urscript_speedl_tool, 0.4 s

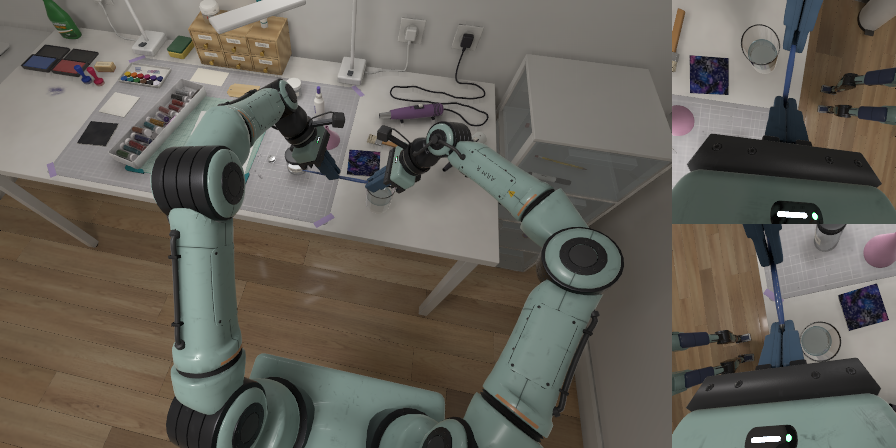R 90 668 473, -56 82 12, 22 1 98, 6. L -8 651 496, 48 87 -11, -22 0 -98, 5. Camera 841, 0 88 48, 100 0 0

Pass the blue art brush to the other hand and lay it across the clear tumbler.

speedl(in_tool([0.000, 0.000, 0.000, 0.00, 0.00, 0.00]), a=5) # right
rq_move(255) # right
speedl(in_tool([0.000, 0.000, 0.000, 0.00, 0.00, 0.00]), a=5) # left
rq_move(168) # left
